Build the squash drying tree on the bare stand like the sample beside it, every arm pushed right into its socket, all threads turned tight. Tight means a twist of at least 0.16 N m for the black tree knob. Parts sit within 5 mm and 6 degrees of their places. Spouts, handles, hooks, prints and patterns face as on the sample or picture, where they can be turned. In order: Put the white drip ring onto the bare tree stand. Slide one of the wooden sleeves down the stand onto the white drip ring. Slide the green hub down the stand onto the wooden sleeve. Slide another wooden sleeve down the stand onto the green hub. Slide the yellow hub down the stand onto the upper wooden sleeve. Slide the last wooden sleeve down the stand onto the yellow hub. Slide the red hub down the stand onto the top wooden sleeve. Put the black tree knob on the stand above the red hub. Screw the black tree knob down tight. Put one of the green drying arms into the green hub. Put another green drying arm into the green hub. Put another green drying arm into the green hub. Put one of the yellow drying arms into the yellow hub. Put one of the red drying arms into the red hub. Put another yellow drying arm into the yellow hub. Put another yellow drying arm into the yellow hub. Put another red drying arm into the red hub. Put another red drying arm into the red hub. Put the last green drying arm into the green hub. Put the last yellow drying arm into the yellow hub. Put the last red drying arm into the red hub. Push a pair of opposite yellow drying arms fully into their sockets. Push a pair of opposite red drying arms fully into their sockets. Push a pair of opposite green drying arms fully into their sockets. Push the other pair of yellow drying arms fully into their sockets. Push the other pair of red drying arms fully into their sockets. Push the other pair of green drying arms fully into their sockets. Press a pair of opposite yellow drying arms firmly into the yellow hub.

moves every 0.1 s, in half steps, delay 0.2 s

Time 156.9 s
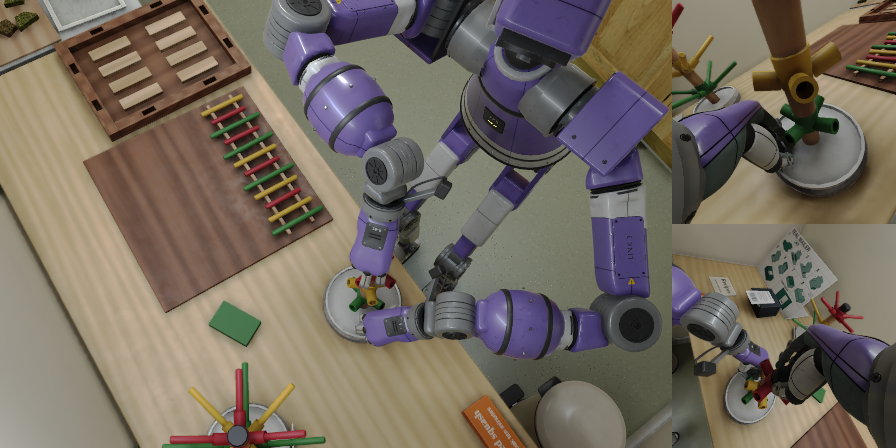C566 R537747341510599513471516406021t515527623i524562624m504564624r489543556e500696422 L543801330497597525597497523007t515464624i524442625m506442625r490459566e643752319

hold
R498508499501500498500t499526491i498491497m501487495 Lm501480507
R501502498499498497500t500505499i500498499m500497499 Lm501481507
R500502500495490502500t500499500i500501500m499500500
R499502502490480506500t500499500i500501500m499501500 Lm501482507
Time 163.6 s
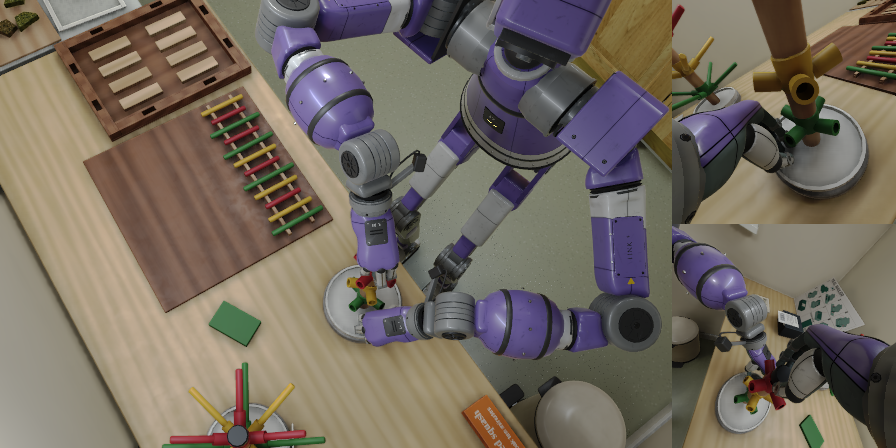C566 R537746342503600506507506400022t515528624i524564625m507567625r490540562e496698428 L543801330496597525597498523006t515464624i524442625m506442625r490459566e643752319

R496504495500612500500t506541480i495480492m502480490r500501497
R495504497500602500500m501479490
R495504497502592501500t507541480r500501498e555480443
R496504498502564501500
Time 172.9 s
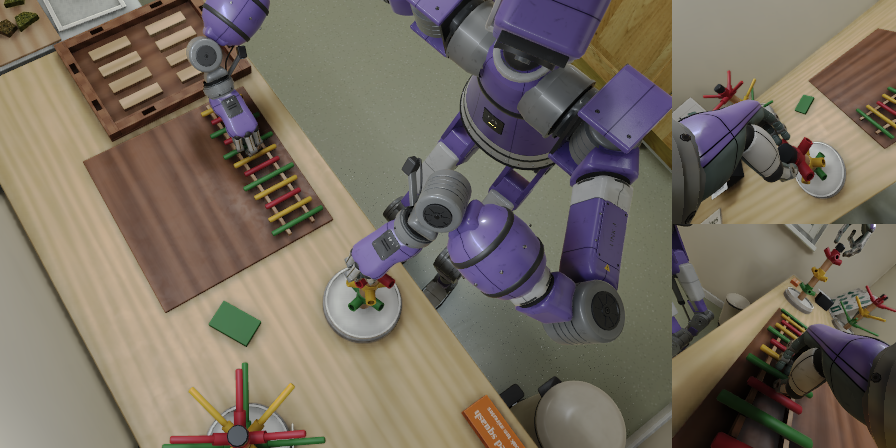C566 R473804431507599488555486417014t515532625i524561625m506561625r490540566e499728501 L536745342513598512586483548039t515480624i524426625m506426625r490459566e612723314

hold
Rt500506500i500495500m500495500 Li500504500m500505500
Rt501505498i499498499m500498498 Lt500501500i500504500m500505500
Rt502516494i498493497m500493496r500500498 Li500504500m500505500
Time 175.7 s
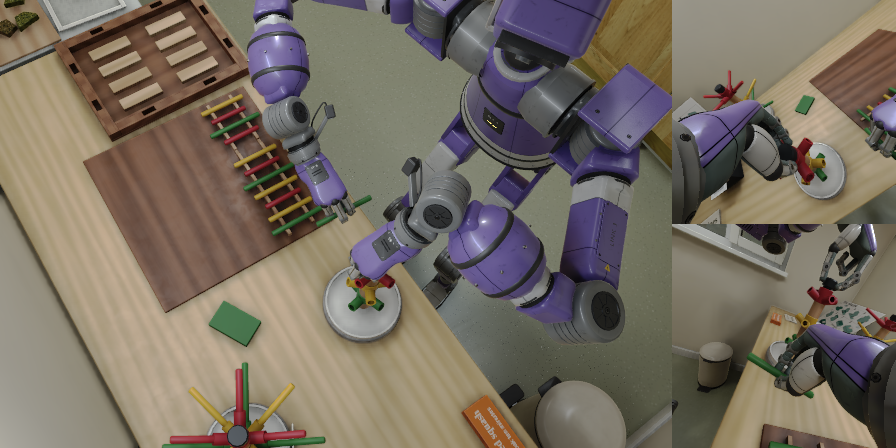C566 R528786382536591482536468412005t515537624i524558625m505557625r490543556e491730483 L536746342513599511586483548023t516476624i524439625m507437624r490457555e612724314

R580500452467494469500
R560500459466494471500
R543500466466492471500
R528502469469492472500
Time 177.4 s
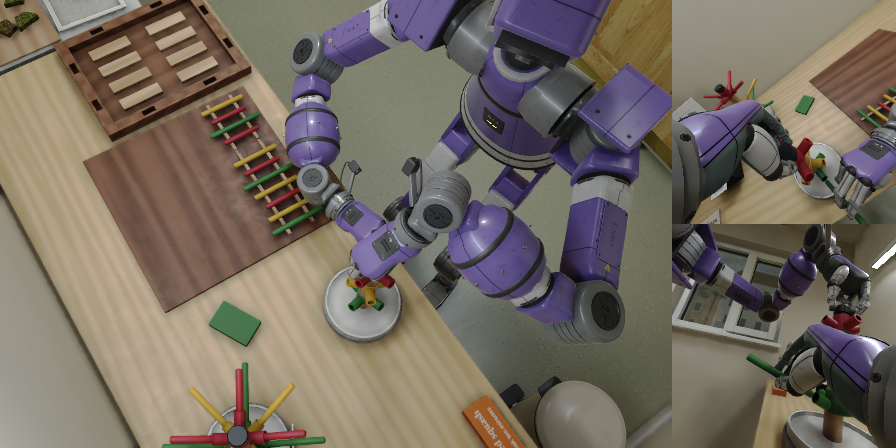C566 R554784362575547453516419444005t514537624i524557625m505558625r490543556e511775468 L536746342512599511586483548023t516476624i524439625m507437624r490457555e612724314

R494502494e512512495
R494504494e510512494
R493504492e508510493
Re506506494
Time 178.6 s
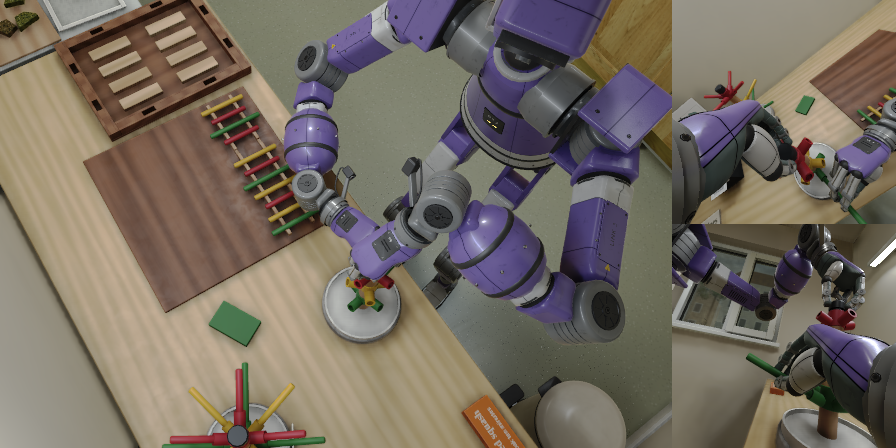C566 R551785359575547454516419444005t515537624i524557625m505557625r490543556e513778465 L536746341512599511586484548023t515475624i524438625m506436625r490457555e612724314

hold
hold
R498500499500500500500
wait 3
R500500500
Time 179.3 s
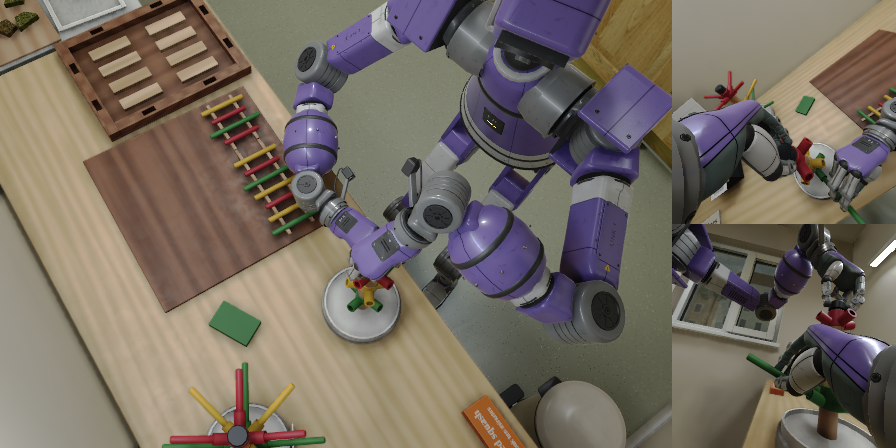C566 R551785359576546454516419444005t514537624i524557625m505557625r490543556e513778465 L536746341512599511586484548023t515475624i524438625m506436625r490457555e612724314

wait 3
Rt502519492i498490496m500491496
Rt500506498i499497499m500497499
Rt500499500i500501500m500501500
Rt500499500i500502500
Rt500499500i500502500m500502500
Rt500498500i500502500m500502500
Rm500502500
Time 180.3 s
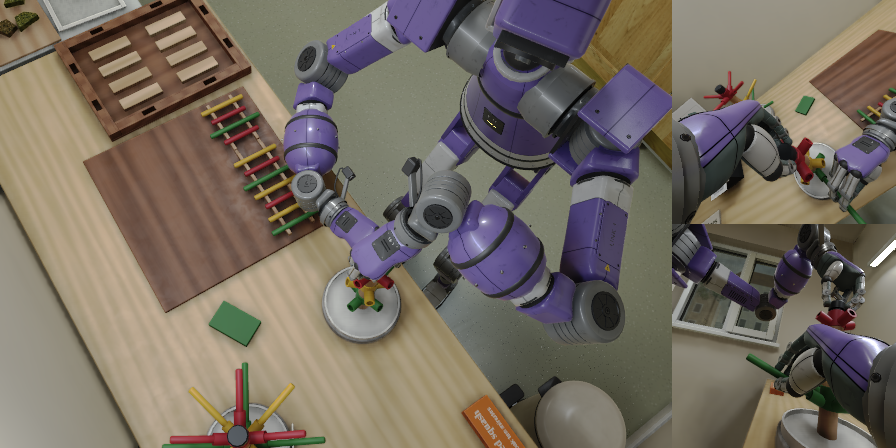C566 R551785359575546454516419444010t514534624i524559625m505559625r490543556e513778465 L536746342512599511586484548023t515475624i524438625m506436625r490457555e612724314

hold
R495498502t500499500r500498504
R477490513502502501500m501500500r500497506
R457482529503502504500t501499500r500498508
R442484558501504512500
R431490583499506520500r500500504
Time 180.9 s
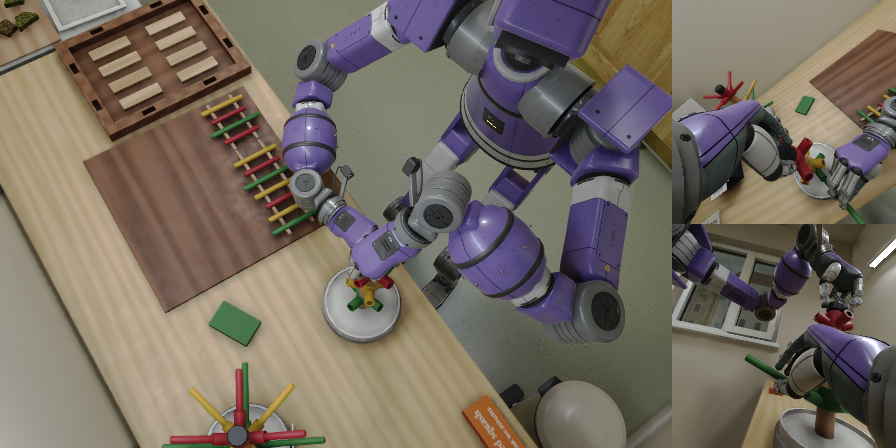C566 R549784360575547453516419443014t514532624i524561625m505561625r490541559e512777466 L536746342512599511586484548023t515475624i524438625m506436625r490457555e612724314

R425500598499508524500
R422508601499508524500
R417514596501508523500
R415516593504508522500e509456573
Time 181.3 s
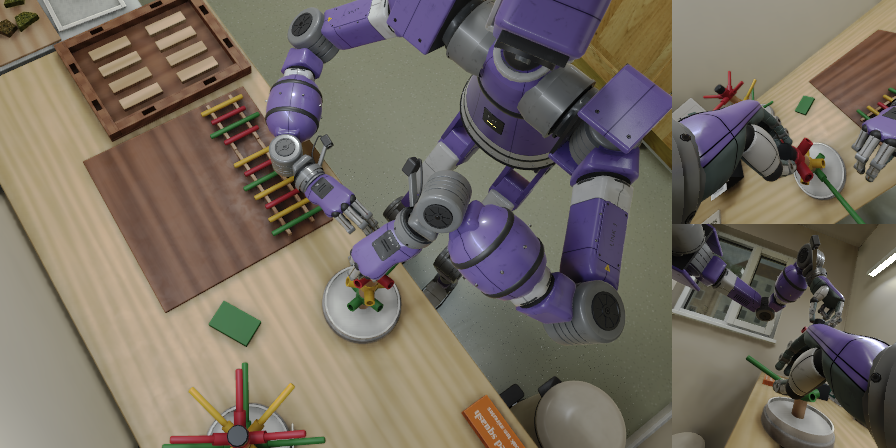C566 R535782376566556450523421443014t515532624i524561625m506561625r490540565e509769483 L536746342512599511586484548023t515475624i524438625m506436624r490457555e612724314

R413518592506508523500e510458562
R412520589508506523500e511462551
R406520588511506522500
R404520587516506522500
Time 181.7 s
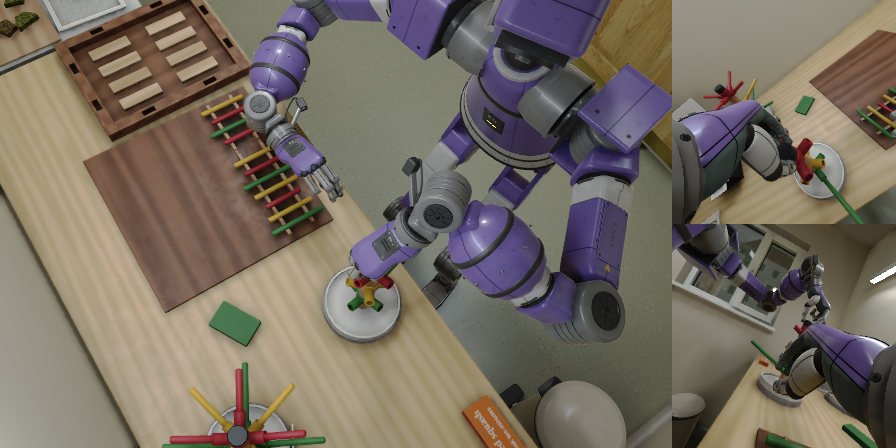C566 R517786396552567448533427440014t515532624i524561625m506561625r490540566e510759499 L536746342512599511586484548023t515475624i524438625m506436624r490457555e612724314

R405520585518506521500
R403518585522504523500e484446517
R406518579524502524500e481452506
R406516579528502524500
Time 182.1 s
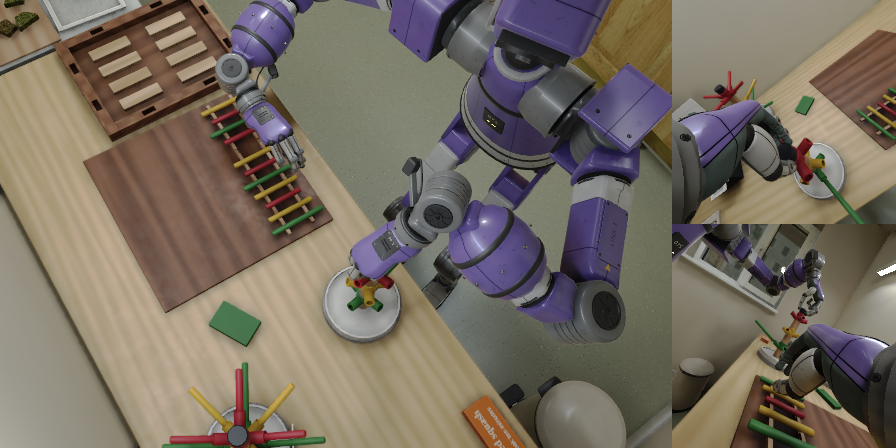C566 R497790415538579453540440431014t515532624i524561625m506561625r490540566e510749506 L536746342512599511586484548023t515475624i524438625m506436624r490457555e612724314

R412514576529500522500 Lt503472491i498513496m500512497
R425514564529498522500
R437514555527498521500
R451514546524500519500
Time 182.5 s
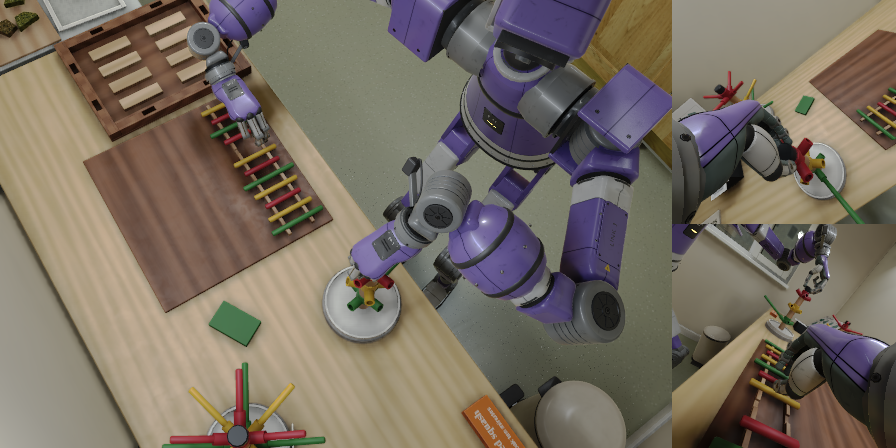C566 R477793432524592468548460422014t515532624i524561625m506561625r490540566e507741507 L536746342512599511586484548023t515475624i524438625m507436625r490457555e612724314

R466516534520500517500
R480518521516500513500
R489512508
R496504500503500504500
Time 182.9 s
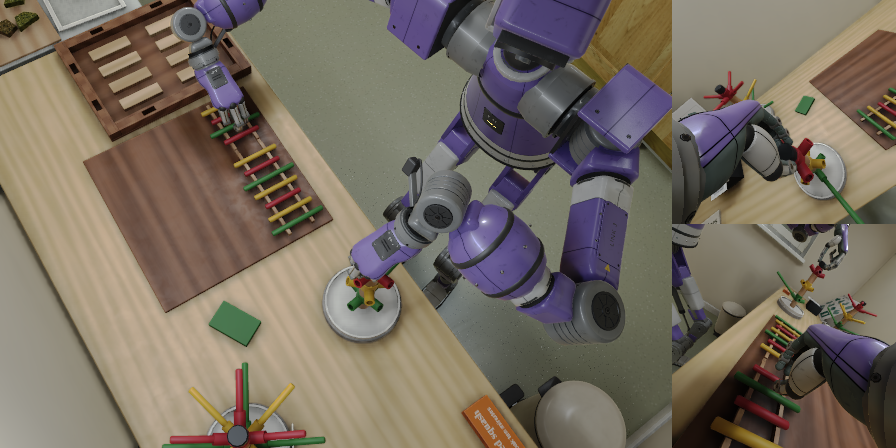C566 R466796443511598485553481417014t515532624i524561625m506561625r490540566e505739506 L536746342512599511586484548023t515476624i524439625m507436625r490457555e612724314

hold
hold
R502514501
R504528502
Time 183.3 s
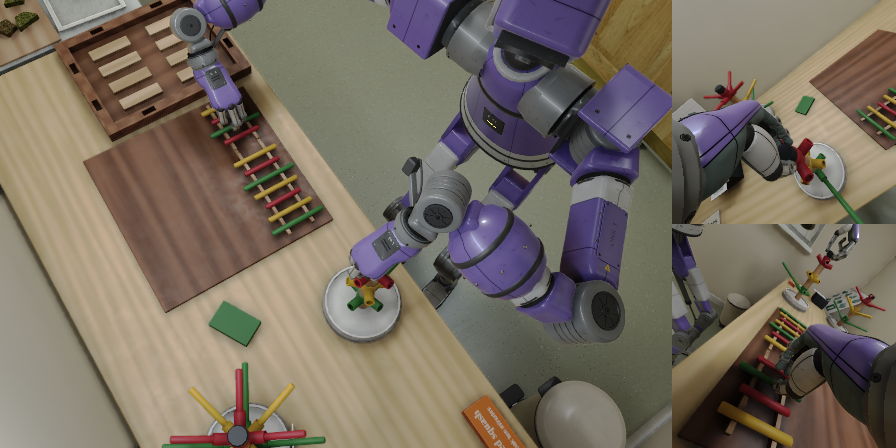C566 R465798444507599488553486417014t515532624i524561625m506561625r490540566e505739506 L536746342512599511586484548023t515476624i524439625m507436625r490457555e612724314

R503534499499498497500
R501528498
R500516500500500500500
R500506500
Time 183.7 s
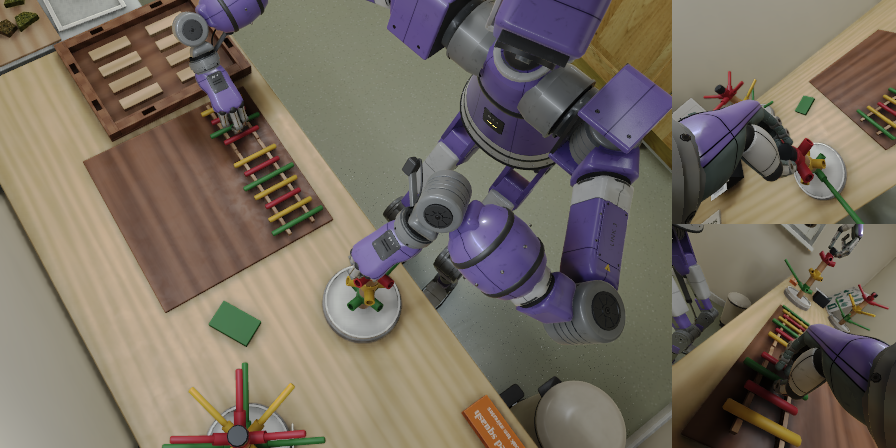C566 R465802444508599488554486417014t515532624i524561625m506561625r490540566e505741505 L536746342512599511586484548023t515476624i524439625m507436625r490457555e612724314

Rm500501500
hold
hold
Rt500503500i500498500m500498500
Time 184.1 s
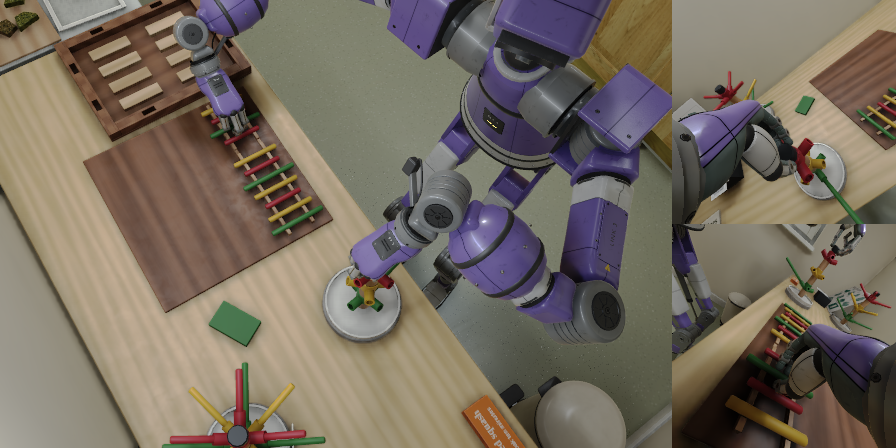C566 R465804444508599488554486417014t515532624i524561625m506561625r490540566e505743505 L536746342512599511586484548023t515476624i524439625m507436625r490457555e612724314

Rt500505500i500496500m500496500 Lt504471490
Rt500505500i500496500m500496500
Rt500501500i500495500m500495500
Rt500506498i499498499m500498499
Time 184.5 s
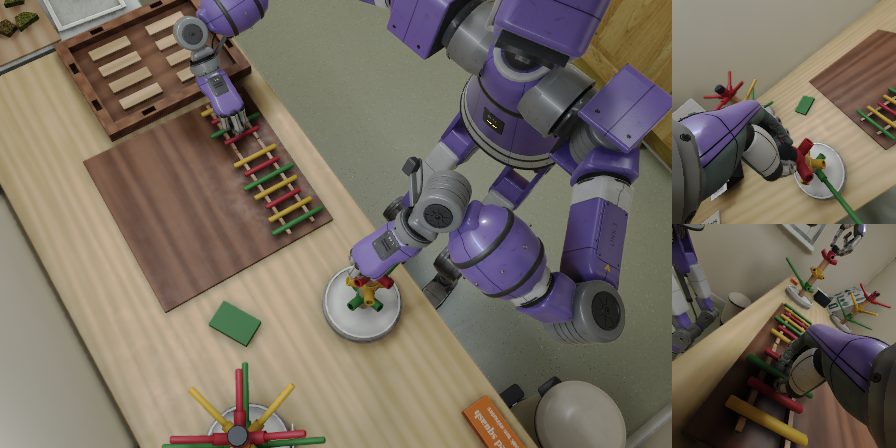C566 R465804444508599488554486417010t515534624i524559625m506559625r490540566e505743505 L536746342512599511586484548023t515476624i524439625m507436625r490457555e612724314

Rt501517493i498494497m500494496r500500498
Rt503527488i497490495m499490494r500500497
Rt503527488i498487495m499488494
R499498497r500500497
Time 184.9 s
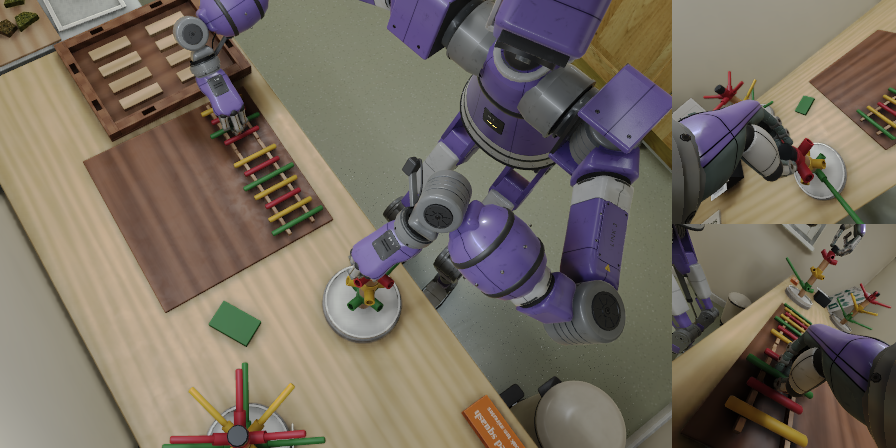C566 R465804444508599488554486417007t515536624i524558625m506558625r490540565e505743505 L536746342512599511586484548023t515476624i524439625m507436625r490457555e612724314

R499478497r500500497
R498458490502502501500
R496454460509510509500r500501497
R495462425517518516500
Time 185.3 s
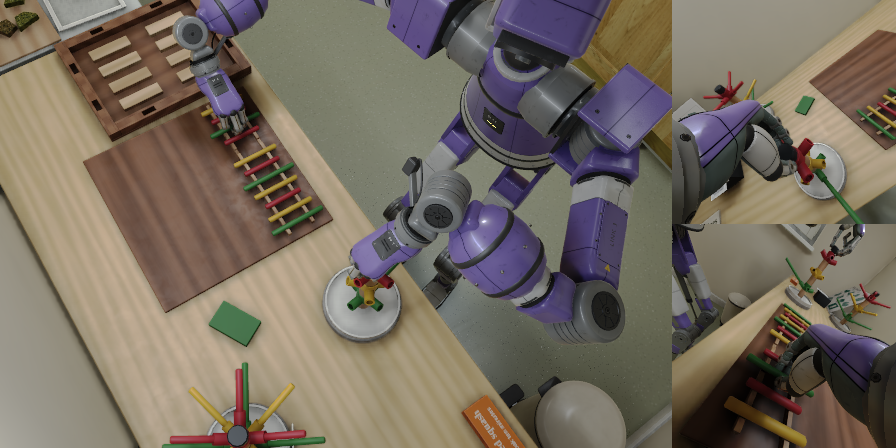C566 R465803444508599488554486417005t515537624i524557625m506558625r490540561e505742505 L536746342512599511586484548023t515476624i524439625m507436625r490457555e612724314

R496472401517524520500
R499480391516526522500m499487494r500501498
R503488391511526522500
R508490387508528523500
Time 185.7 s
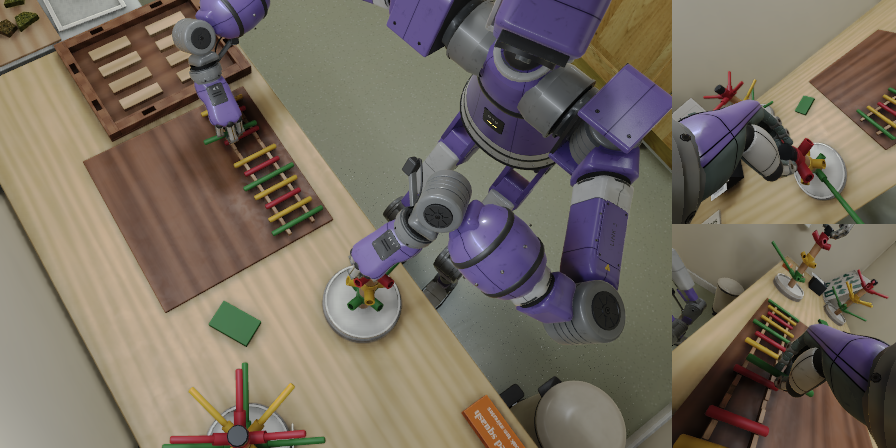C566 R464795431497600497545499410005t515537624i524557625m506558625r490541558e503740503 L536746342512599511586484548023t515476624i524439625m507436625r490457555e612724314

R516492384505528525500r500501499
R523494383502528526500
R534496384496530525500
R544496392490530524500
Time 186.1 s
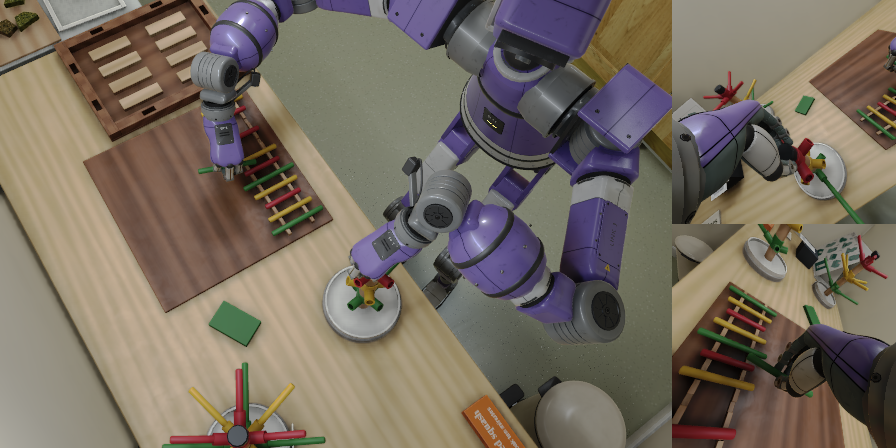C566 R465792408481598507526512404005t515537624i524558625m506558625r490542557e499748492 L536746342512599511586484548023t516476624i524439625m507437625r490457555e612724314

R557494397486528522500
R567494404482528522500
R574492419476530519500
R584490431472530515500
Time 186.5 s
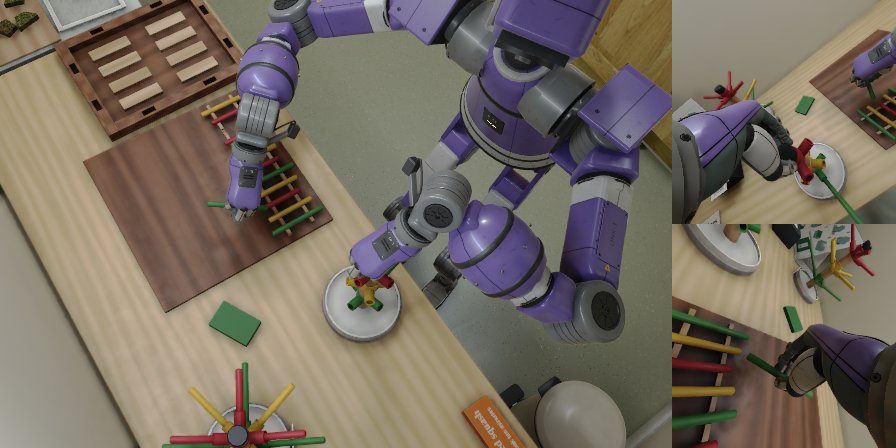C566 R474791385466594507503509400005t515537624i524558625m506558625r490543556e498757476 L536746342512599511586484548023t516476624i524439625m507437625r490457555e612724314

R592488442468528513500
R592486454468528510500e548560453
R592486467467528507500e553558456
R591484473467530507500t504525489m499487493e561558453
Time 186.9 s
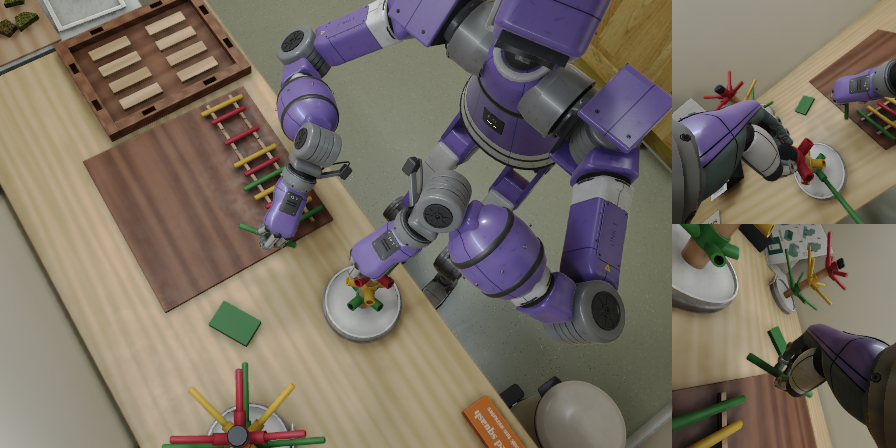C566 R491788369456590498482489402005t515537624i524558625m506558625r490543556e505770464 L536746342512599511586484548023t516476624i524439625m507437625r490457555e612724314

R580486481471528507500
R567488485475526505500
R552494491480524503500
R538498493486522504500
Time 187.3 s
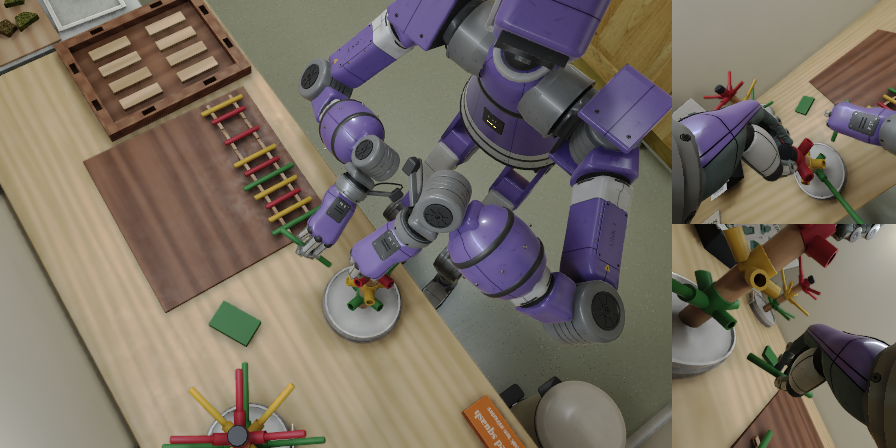C566 R510785363450586487464466413005t515537624i524558625m505558625r490543556e517782454 L536746342512599511586484548023t516476624i524439625m507437625r490457555e612724314

R522500493490520506500i496486494
R513502493493516505500
R506502497
hold
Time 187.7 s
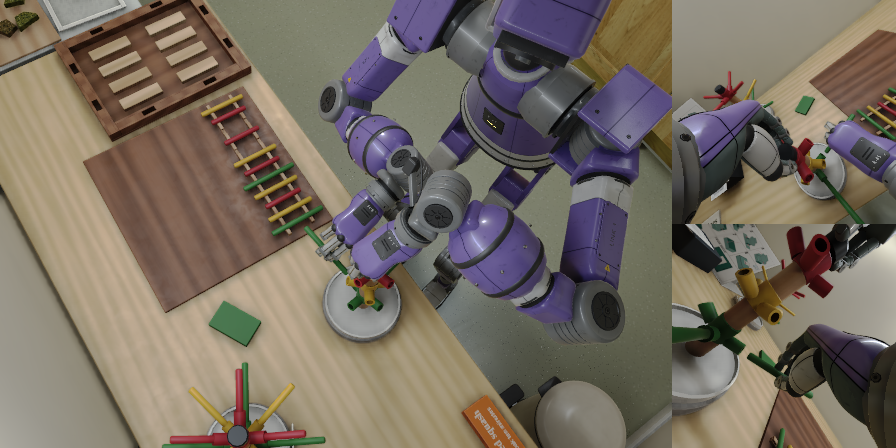C566 R518784361445582486452455425005t515537624i524558625m505557625r490543556e527788448 L536746342512599511586484548023t516476624i524439625m507437625r490457555e612724314

hold
R499502497504492500500
R501502494507486499500
R501502494505488498500
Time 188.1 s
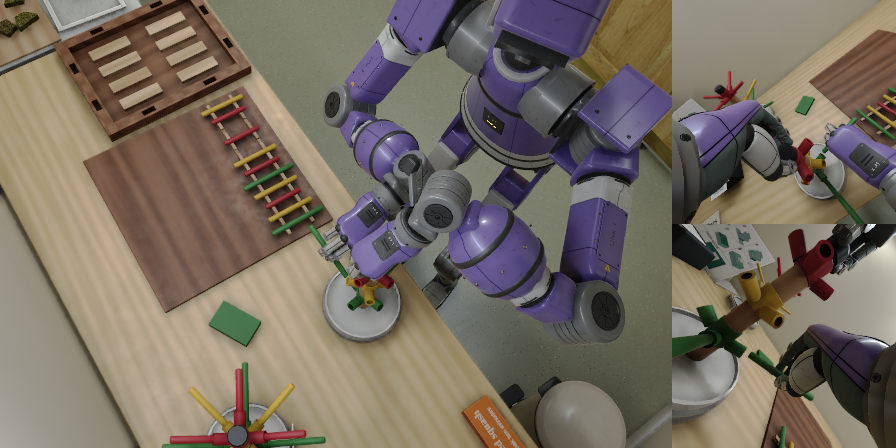C566 R519784361444582486450453427005t515537624i522558625m505557624r490543556e529788446 L536746342512599511586484548023t516476624i524439625m507437625r490457555e612724314

R502502496t503524490
R502502496
R503502495
R506504494
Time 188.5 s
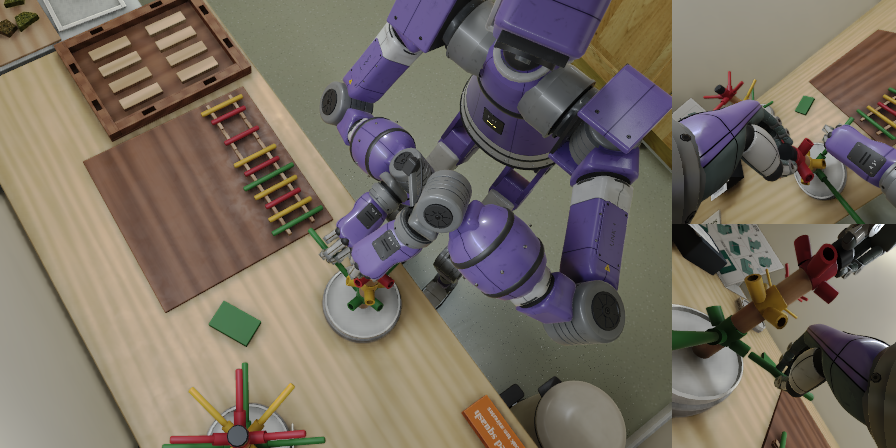C566 R520784360445582485455456422005t515537624i522558625m505557624r490543556e527788447 L536746342512599511586484548023t516476624i524439625m507437625r490457555e612724314

R506504494
hold
hold
R506502494
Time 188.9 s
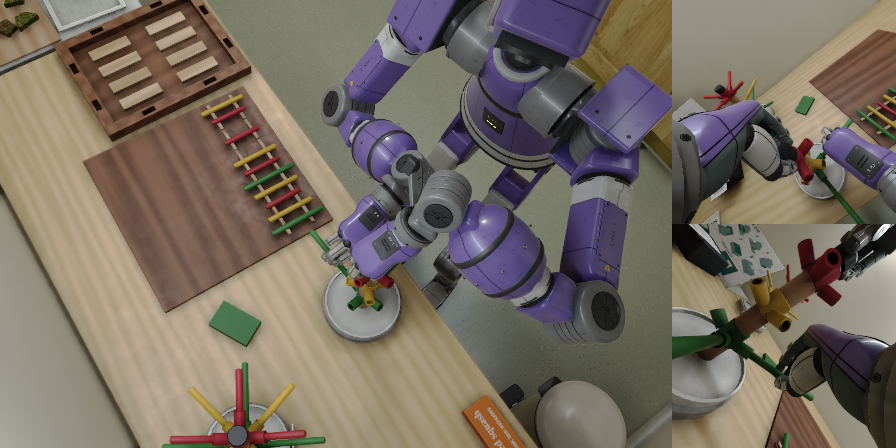C566 R521785359445582485455456422005t515537624i522558625m505557624r490543556e528788446 L536746342512599511586484548023t516476624i524439625m507437625r490457555e612724314

R507504490t502525489m501489494
R510506489
R510506489
hold
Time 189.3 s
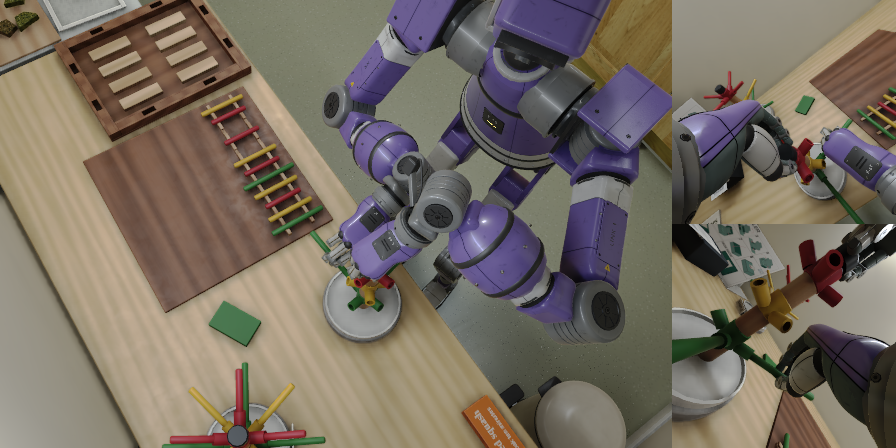C566 R521785358445582485455456423005t514537624i522558625m505557624r490543556e529788445 L536746342512599511586484548023t516476624i524439625m507437625r490457555e612724314

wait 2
R500500500500500500500
Rt505524490i499486494
R501502498
hold
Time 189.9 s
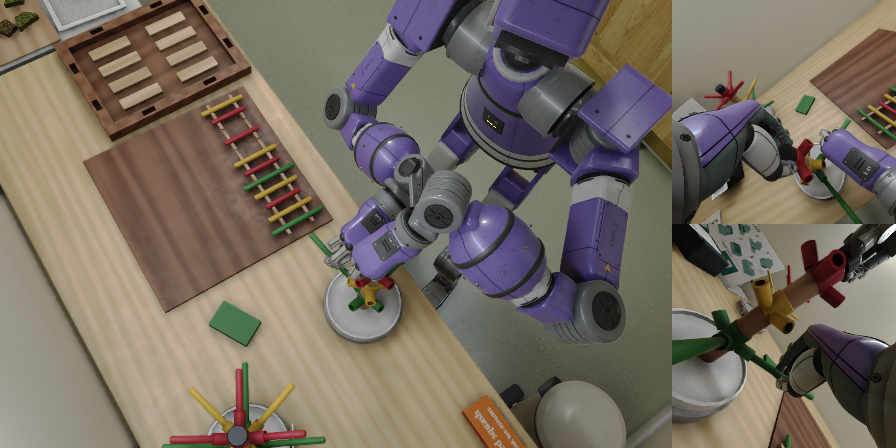C566 R522785358445582485454456423005t513537623i522558625m507557624r490543556e529788445 L536746341512599511586484548023t516477624i524440625m507437625r490457555e612724314

R500500500
Lt505470490i497511496
hold
hold
hold
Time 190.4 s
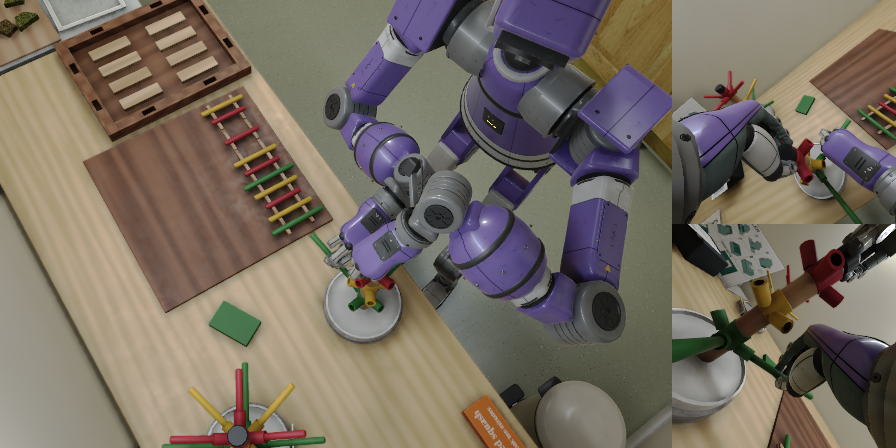C566 R521785358445582486454456423005t514537624i523558625m507557624r490543556e529788445 L536746341512599511586484548023t516476624i524440625m507437625r490457555e612724314

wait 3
Rt504520493i498489496m499491496
Rt501508498i499496499m499496499
Rt500499500i500501500m500501500
R498500499i500501500
Rt500499499i500502499m500502499
Rt500499500 Lt503470490i499510496
R500500500t500499500i500501500
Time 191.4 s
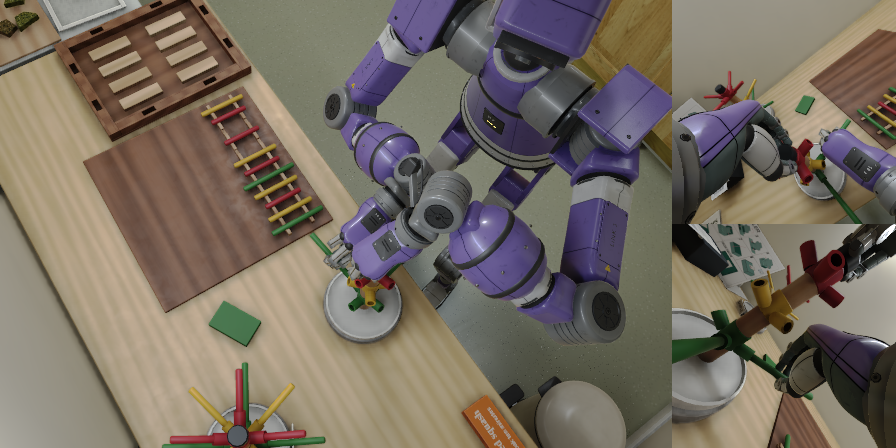C566 R521785358445582485454456423009t514534624i523559625m507559625r490543556e529788445 L536746341512599511586484548023t516476624i523440625m507437625r490457555e612724314

R511488501500498500500
R520476504503494499500r500500501
R514474507507482495500t501499500i501500500m500501501r500498505
R502482510514468491500r500497506
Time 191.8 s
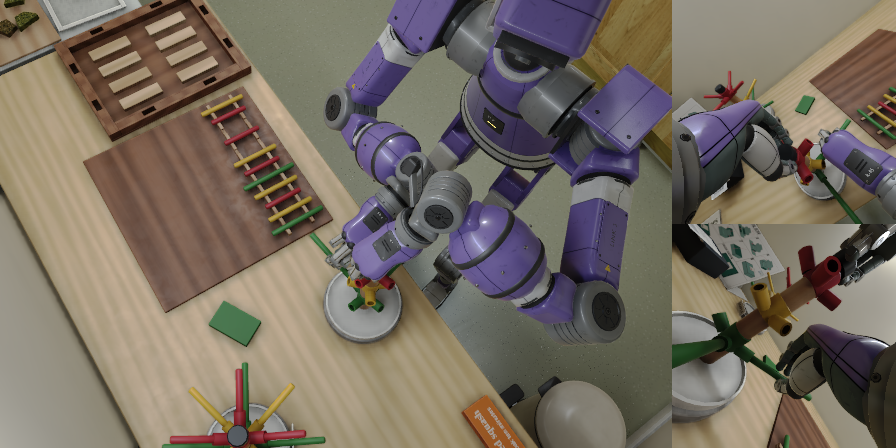C566 R523783358445582485455456422012t514534624i523561625m507560624r490543556e529788444 L536746341512599511586484548023t516476624i524440624m507437625r490457555e612724314

R489486517517460489500i501501500m500501501r500498506 L499510502
R484484521520460488500r500500505
R481482524521462491500
R479480523523462492500r500500502e440458523
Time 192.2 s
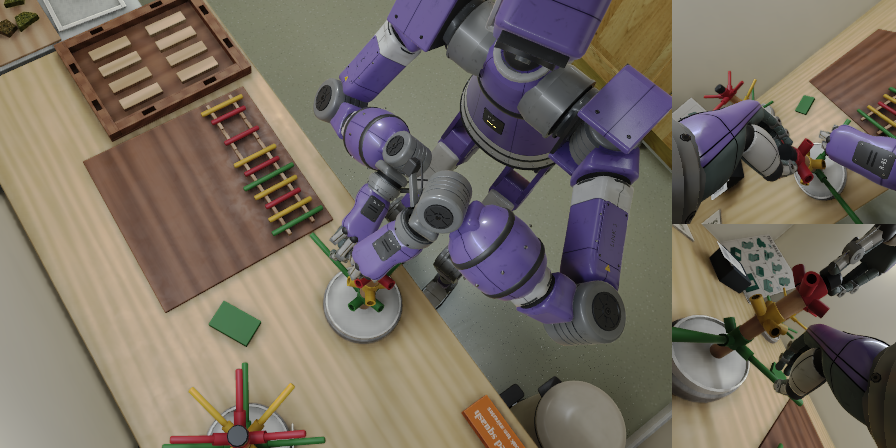C566 R523779361454587482473467410013t515533624i524561625m507561625r490540563e524786447 L536746341512599511586484548023t516476624i524440624m507437625r490457555e612724314

R475478525523464492500
R471478525523466490500
R465476527523466490500
R460476529524464488500
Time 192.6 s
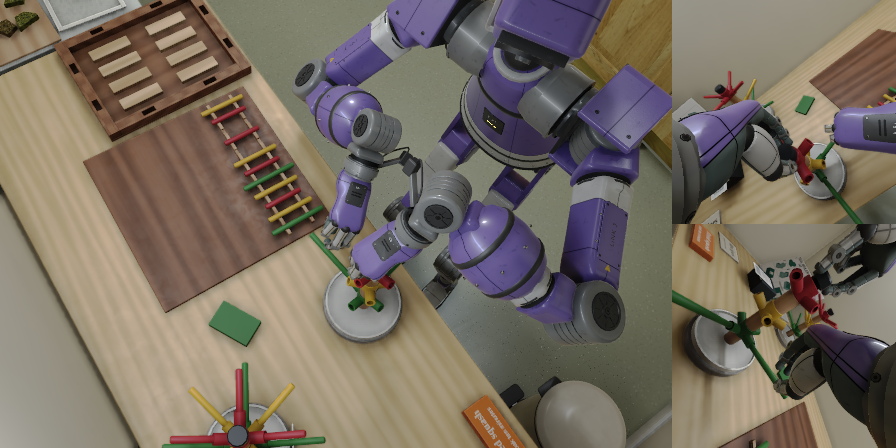C566 R519775366464592486497483401013t515533624i524562625m507561625r490540566e512777452 L536746341512599511586484548023t516476624i524439624m507437625r490457555e612724314

R451480533524462485500
R443490535519462481500
R446524542511464474500
R451558549502466470500
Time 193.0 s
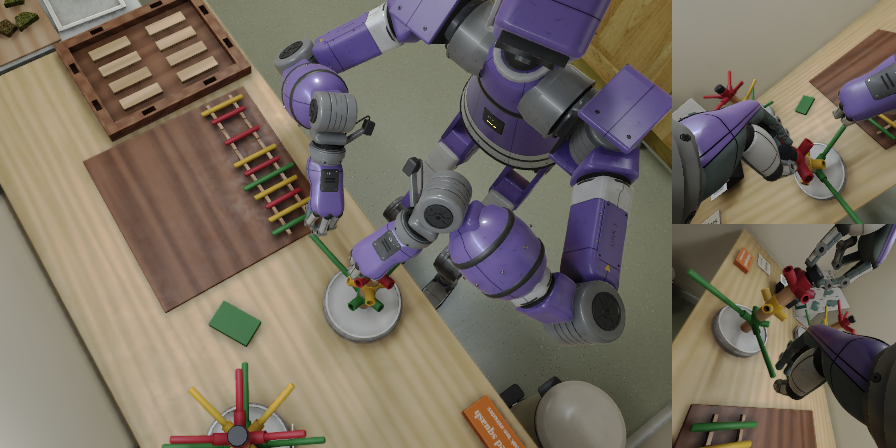C566 R510770373475597493522499402013t515533624i524562625m507561625r490540566e503767456 L536746342512599511586484548023t516476624i524439624m507437625r490457555e612724314

R468580544496472473500
R481586535492478477500e534530556
R493580526493482483500
R497568519497484489500
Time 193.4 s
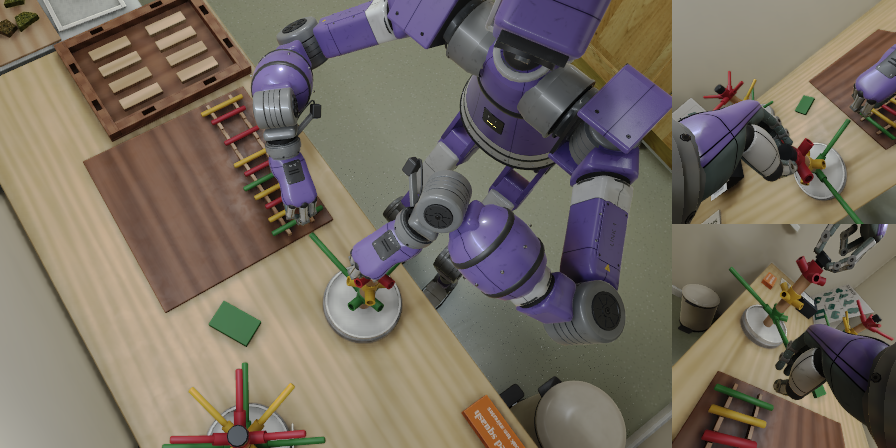C566 R502783382496599490543493410013t515533624i524562625m507561625r490540566e503767471 L536746342512599511586484548023t516476624i524439624m507437625r490457555e612724314

R499554511499486493500
R500540504501488494500
R501526503
hold
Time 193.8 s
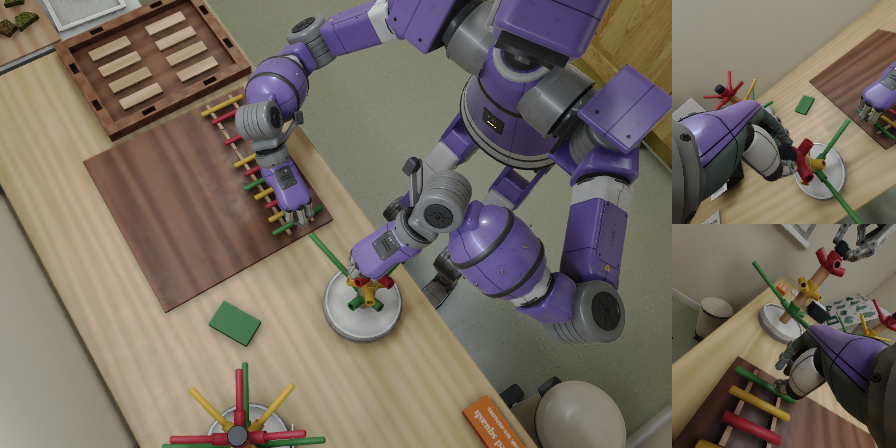C566 R502796386506599488552487415013t515533624i524562625m507561625r490540566e508771476 L536746342512599511586484548023t516476624i524439624m507437625r490457555e612724314

hold
hold
R498514499
R500528500
R500532500
